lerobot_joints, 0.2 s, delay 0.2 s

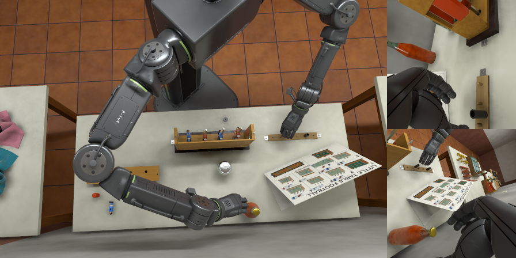R joints 103 77 -118 104 115 -38 -70, 503 -321 988, 33 -9 -94, 26 97 0, 50, tips 13 8 104, 18 71 105, 4 71 105, -11 71 102, -23 73 91. L joints 59 39 -109 86 55 -11 -23, 470 106 730, 34 4 -94, -10 100 0, 41, tips 12 -13 104, 17 -66 105, 4 -66 105, -10 -67 102, -23 -68 91. Torso joints 773. Base. Camera 387 -371 1946, -16 14 -98, 68 73 0
{"right_j1.pos": 102.7, "right_j2.pos": 76.6, "right_j3.pos": -118.1, "right_j4.pos": 104.2, "right_j5.pos": 114.6, "right_j6.pos": -38.0, "right_j7.pos": -70.0, "right_grip.pos": 62, "right_thumb_x.pos": 12.6, "right_thumb_y.pos": 7.8, "right_thumb_z.pos": 104.4, "right_index_x.pos": 18.0, "right_index_y.pos": 70.6, "right_index_z.pos": 105.2, "right_middle_x.pos": 3.8, "right_middle_y.pos": 70.6, "right_middle_z.pos": 105.1, "right_ring_x.pos": -10.5, "right_ring_y.pos": 70.6, "right_ring_z.pos": 102.3, "right_little_x.pos": -23.2, "right_little_y.pos": 73.0, "right_little_z.pos": 91.5, "left_j1.pos": 58.5, "left_j2.pos": 38.8, "left_j3.pos": -109.3, "left_j4.pos": 86.5, "left_j5.pos": 54.9, "left_j6.pos": -10.9, "left_j7.pos": -22.9, "left_grip.pos": 51, "left_thumb_x.pos": 12.5, "left_thumb_y.pos": -12.6, "left_thumb_z.pos": 104.5, "left_index_x.pos": 17.2, "left_index_y.pos": -66.4, "left_index_z.pos": 105.4, "left_middle_x.pos": 3.9, "left_middle_y.pos": -66.4, "left_middle_z.pos": 105.4, "left_ring_x.pos": -10.4, "left_ring_y.pos": -67.1, "left_ring_z.pos": 101.8, "left_little_x.pos": -23.0, "left_little_y.pos": -68.5, "left_little_z.pos": 91.4, "t1.pos": 773.3, "forward.pos": 0.0, "left.pos": 0.0, "turn_left.pos": 0.0}

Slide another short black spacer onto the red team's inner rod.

{"right_j1.pos": 102.6, "right_j2.pos": 76.6, "right_j3.pos": -118.1, "right_j4.pos": 104.2, "right_j5.pos": 114.7, "right_j6.pos": -38.0, "right_j7.pos": -70.1, "right_grip.pos": 63, "right_thumb_x.pos": 12.2, "right_thumb_y.pos": 7.7, "right_thumb_z.pos": 104.3, "right_index_x.pos": 18.0, "right_index_y.pos": 70.6, "right_index_z.pos": 105.2, "right_middle_x.pos": 3.9, "right_middle_y.pos": 70.5, "right_middle_z.pos": 104.6, "right_ring_x.pos": -10.5, "right_ring_y.pos": 70.7, "right_ring_z.pos": 102.3, "right_little_x.pos": -23.5, "right_little_y.pos": 72.3, "right_little_z.pos": 91.4, "left_j1.pos": 58.4, "left_j2.pos": 38.1, "left_j3.pos": -109.6, "left_j4.pos": 85.3, "left_j5.pos": 58.3, "left_j6.pos": -10.3, "left_j7.pos": -26.2, "left_grip.pos": 51, "left_thumb_x.pos": 12.6, "left_thumb_y.pos": -12.3, "left_thumb_z.pos": 104.5, "left_index_x.pos": 17.2, "left_index_y.pos": -66.4, "left_index_z.pos": 105.4, "left_middle_x.pos": 3.8, "left_middle_y.pos": -66.3, "left_middle_z.pos": 105.4, "left_ring_x.pos": -10.5, "left_ring_y.pos": -66.9, "left_ring_z.pos": 101.8, "left_little_x.pos": -23.0, "left_little_y.pos": -68.5, "left_little_z.pos": 91.4, "t1.pos": 773.5, "forward.pos": 0.0, "left.pos": 0.0, "turn_left.pos": 0.0}
